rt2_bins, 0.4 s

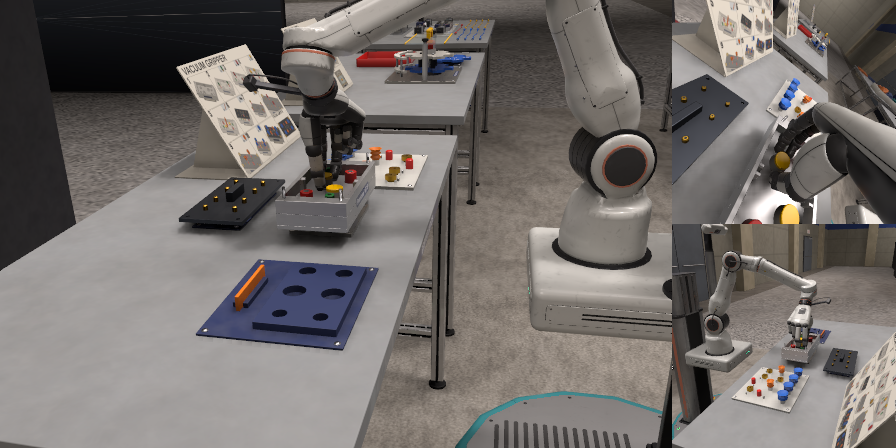R 584 -19 74, 1 -2 -100, -1 -100 2, 32, tips 21 38 176, 34 91 177, 8 93 177, -15 60 79, -31 59 72. Base. Camera 251 1203 468, 23 -90 -37, -97 -23 -4

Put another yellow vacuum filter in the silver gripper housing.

0 129 128 132 128 128 128 169 128 125 128 128 134 128 129 133 129 128 126 135 127 128 132 128 128 128
